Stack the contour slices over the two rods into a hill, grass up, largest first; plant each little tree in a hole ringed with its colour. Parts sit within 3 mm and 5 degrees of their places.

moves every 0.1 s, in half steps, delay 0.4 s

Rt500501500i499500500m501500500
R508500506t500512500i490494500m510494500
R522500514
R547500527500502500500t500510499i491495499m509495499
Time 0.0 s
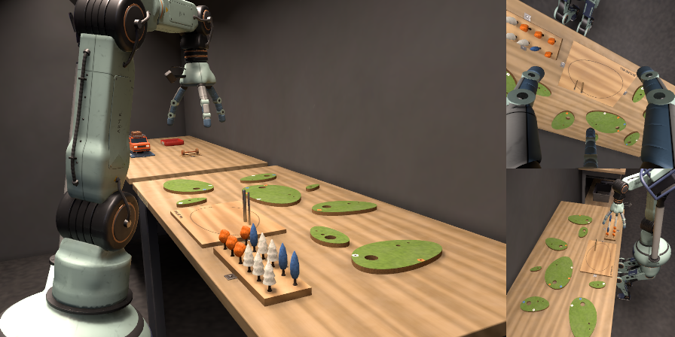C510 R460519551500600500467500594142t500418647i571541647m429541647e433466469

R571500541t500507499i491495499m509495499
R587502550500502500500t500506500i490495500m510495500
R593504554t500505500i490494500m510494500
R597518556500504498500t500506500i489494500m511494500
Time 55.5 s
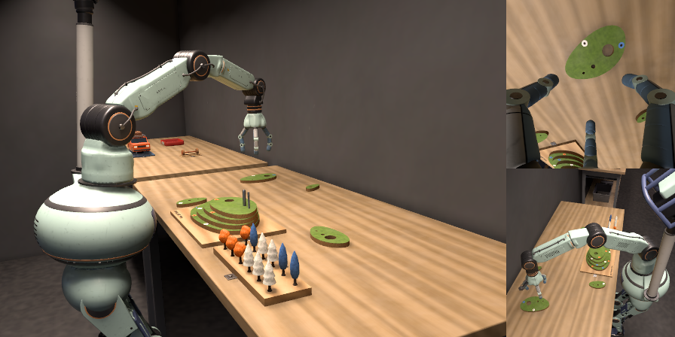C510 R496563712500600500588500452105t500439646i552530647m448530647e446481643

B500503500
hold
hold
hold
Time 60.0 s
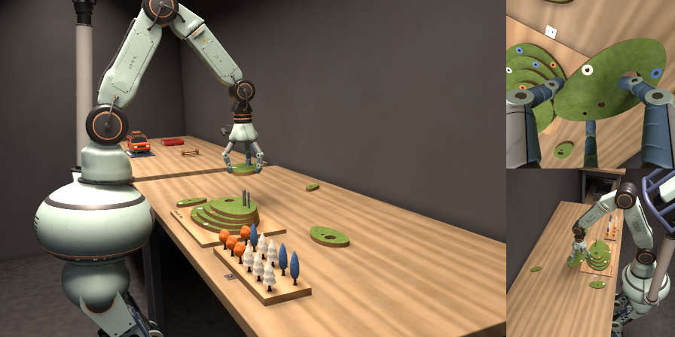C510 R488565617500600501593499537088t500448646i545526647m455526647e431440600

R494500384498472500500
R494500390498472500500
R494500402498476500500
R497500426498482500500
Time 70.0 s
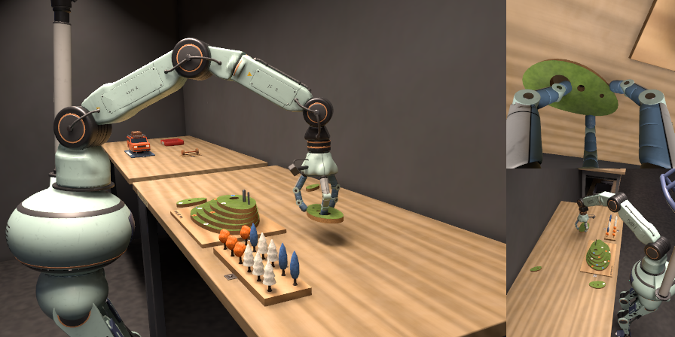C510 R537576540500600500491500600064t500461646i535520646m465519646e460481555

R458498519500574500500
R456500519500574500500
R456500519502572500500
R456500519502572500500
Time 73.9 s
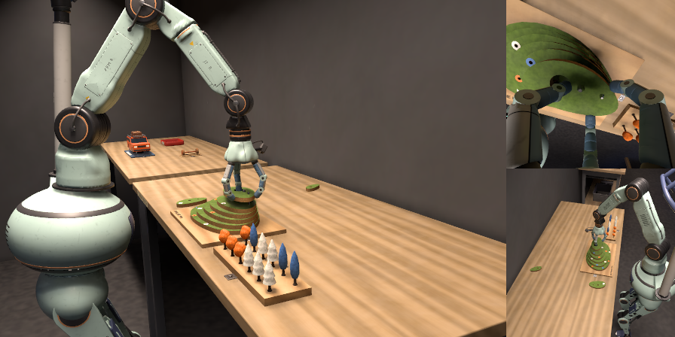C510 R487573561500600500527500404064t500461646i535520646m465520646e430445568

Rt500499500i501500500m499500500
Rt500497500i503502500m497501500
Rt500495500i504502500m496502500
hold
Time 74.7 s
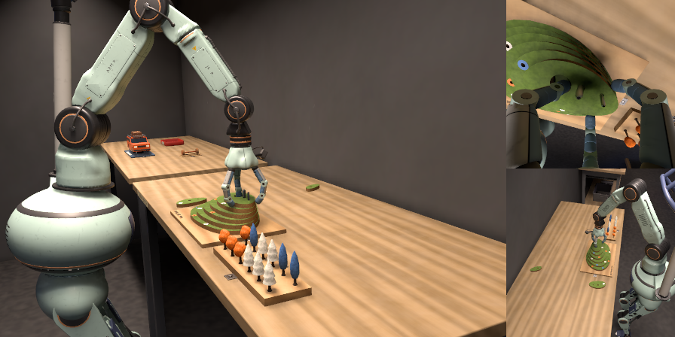C510 R487576561500600500527500404072t500456646i539522646m462521647e433447568

hold
R500488500
R498472504500498498500
R486456518500490500500
R475450539500482500500
R461462561500470500500
R450480579500460500500t500496500i503502500m497502500
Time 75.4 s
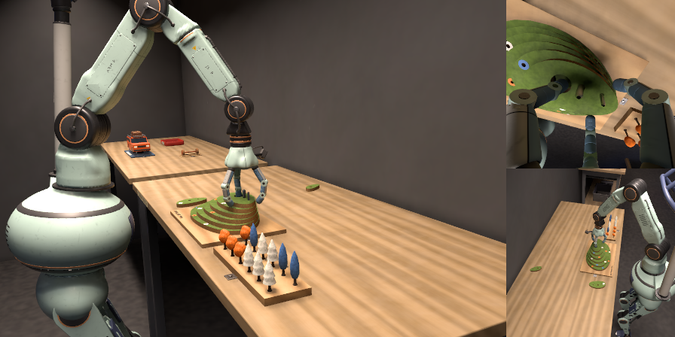C510 R487575561500600500527500404076t500454646i540523646m460523646e432446568

R442492591502452502500
R440498595502450502500
R438500595500450502500
R438500597500450500500
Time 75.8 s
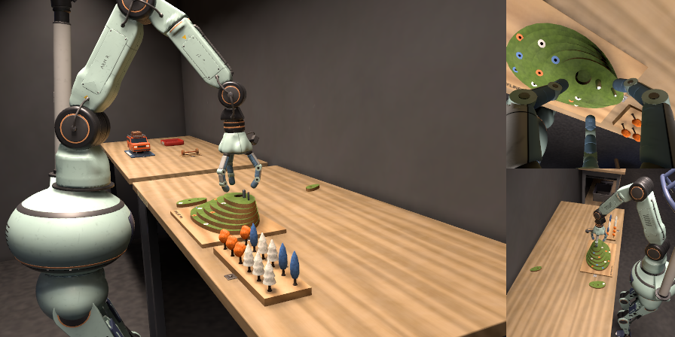C510 R482566569501600500541500409076t500454646i540523646m460523646e422440571

R438500597502452500500
R438502597502452502500
R440502595502450502500
R438504597502450502500
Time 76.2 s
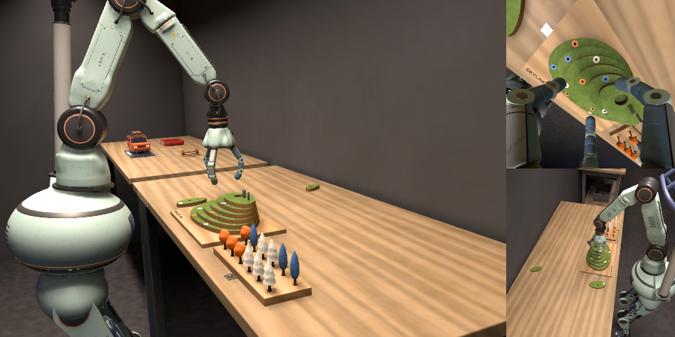C510 R469565589500600499571499429082t500451646i542524646m457524646e413436578

R440518595502452502500
R442538591502454502500
R450552579502460502500
R461556563502468502500
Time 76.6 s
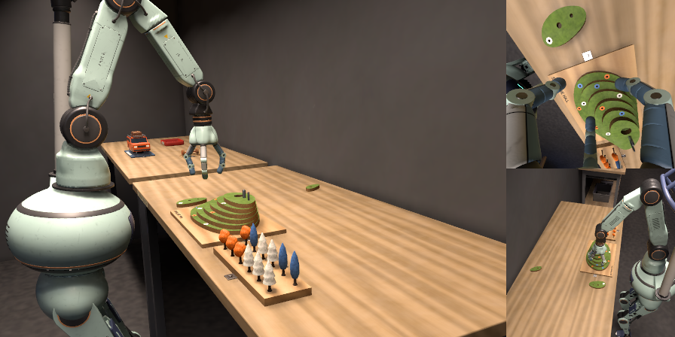C510 R455565610501600499592499460083t500451646i542524646m457524646e407435583

R475546541502480502500
R488532520502490500500
R496516506
hold
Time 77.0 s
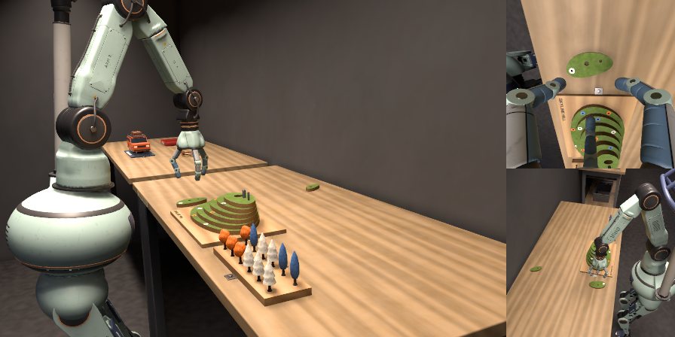C510 R442572629500600500600500493083t500451646i543524646m457524646e408438594

hold
hold
R498510498
R496524498
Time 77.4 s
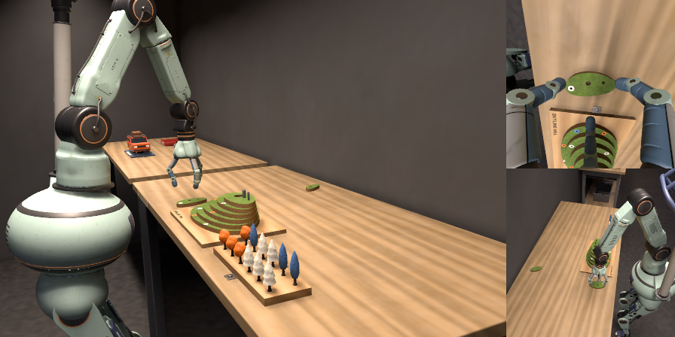C510 R438579635500600500600500504083t500451646i543524646m457524646e412441601

R498536500500498500500
R500546500
R500548500
R500542500t500506500i495497500m505497500
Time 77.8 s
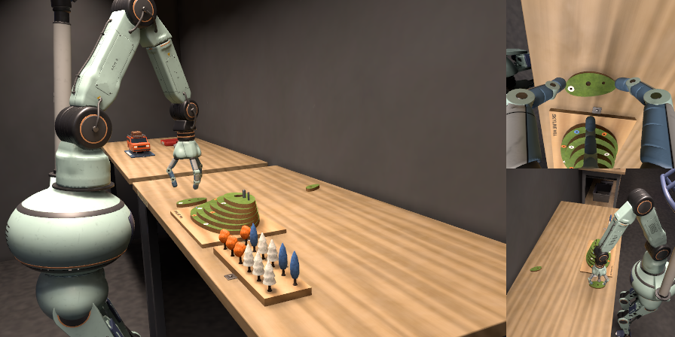C510 R438580635500600500600500503083t500451646i543524646m457524646e412442601

R500530500500500500500t500512500i490494500m511494500
R500520500t500505500i497498500m503498500
R500510500t500504499i494497499m506497499
Rt500506499i491495498m510494498
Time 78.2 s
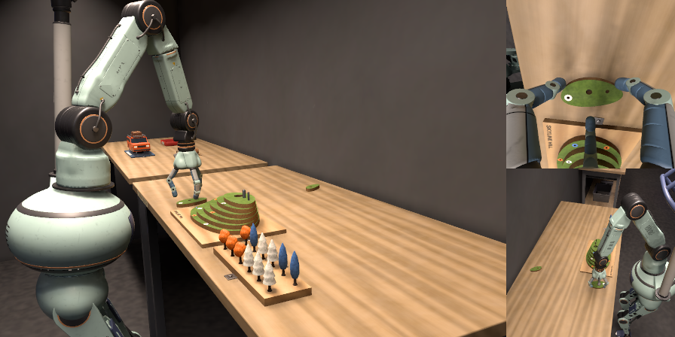C510 R438590635500600500600500504083t500451646i543524646m457524646e418447607

Rt500509499i488494498m512493498
hold
R500498500
R500486500i491497498m512493497
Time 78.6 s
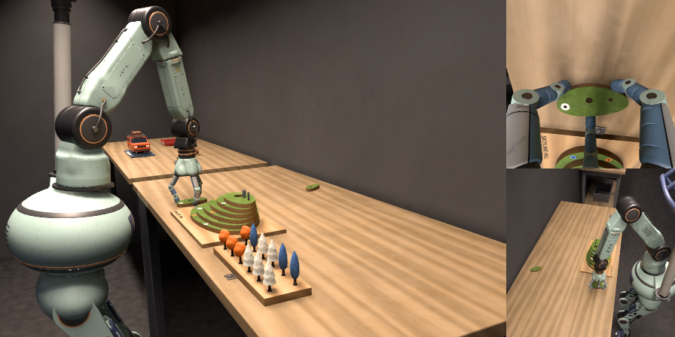C510 R438594635500600500600500504069t500458646i537521646m463522646e420450610

R500470500
R500448498500502500500
R506430492500506500500
R519420474500520500500
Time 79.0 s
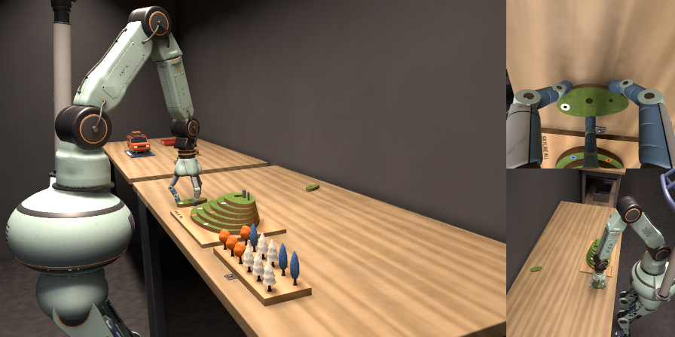C510 R438594635500600500600500504065t500460646i534518646m463521647e420450610

R535418451500536500500
R551426431498550500500
R560440417498560502500
R566464411498566500500
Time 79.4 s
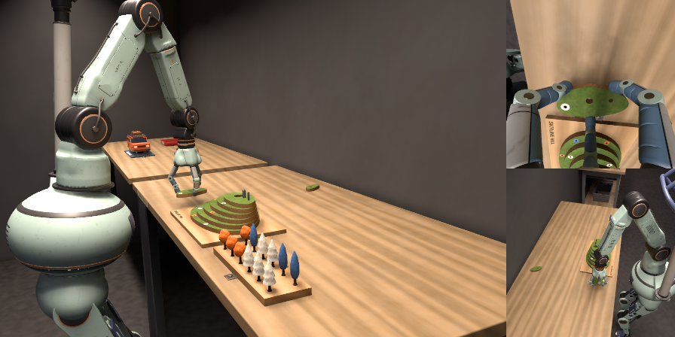C510 R438584634500600500600500502065t500460646i534518646m463521646e414443603

R566486409498568500500i491498498
R568498407498570500500
R568502407498570500500
R570502407498568498500
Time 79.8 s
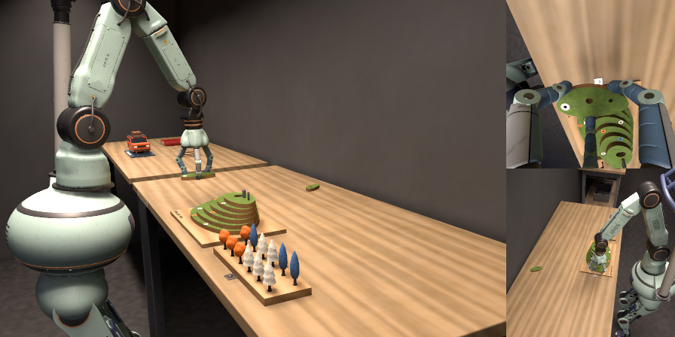C510 R449567620500600501594501467065t500460646i534518646m463521646e407436587

R568502407496570498500i491499498m511492497
R568502407496570500500
R568502409498568500500
R564504413498562498500
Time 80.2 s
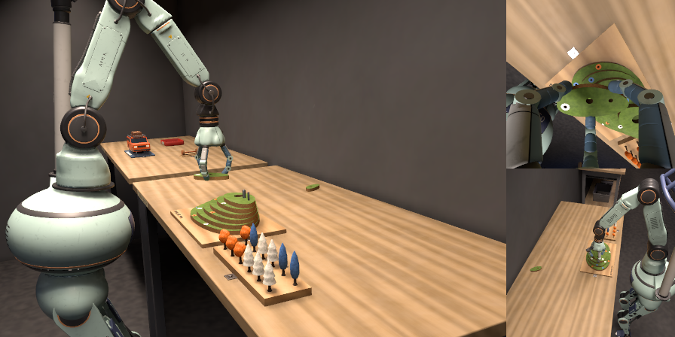C510 R464565600499600501565501424065t500460646i534519646m463521646e412436581

R557504423498556498500
R541502445498542500500
R527502463498526500500
R514502482498512498500
